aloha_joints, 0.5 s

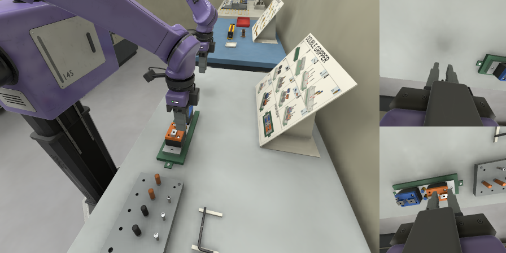R joints 135 10 43 104 -27 -62 73, 453 -43 129, 0 1 -100, 4 -100 -1, 24. L joints 160 26 -5 119 -21 -50 25, 428 342 122, 0 0 -100, 0 -100 0, 21. Torso joints 772. Base. Camera 580 -408 471, -20 71 -68, 96 27 0
[2.795, 0.459, -0.091, 2.073, -0.373, -0.866, 0.439, 0.22, 2.364, 0.174, 0.747, 1.816, -0.476, -1.089, 1.275, 0.26, 0.772, 0.000, 0.000, 0.000]

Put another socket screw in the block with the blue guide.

[2.794, 0.457, -0.091, 2.073, -0.374, -0.864, 0.440, 0.22, 2.461, 0.502, 0.545, 1.962, -0.609, -1.120, 1.097, 0.26, 0.772, 0.000, 0.000, 0.000]
